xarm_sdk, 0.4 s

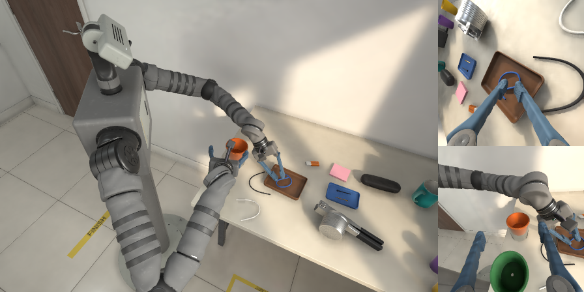R 402 -88 192, 28 86 -44, 95 -31 -1, 124. L 629 -112 34, 45 -46 -77, -77 24 -59, 16. Camera 249 -767 944, 12 69 -72, 99 -15 2
right.set_servo_cartesian([402.0, -87.6, 191.5, -179.2, -63.9, 71.3])
right.set_gripper_position(850)
left.set_servo_cartesian([628.7, -112.3, 33.9, -142.5, -14.1, -118.1])
left.set_gripper_position(108)

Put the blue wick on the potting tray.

left.set_servo_cartesian([628.5, -111.9, 48.0, -142.5, -14.1, -118.0])
left.set_gripper_position(111)
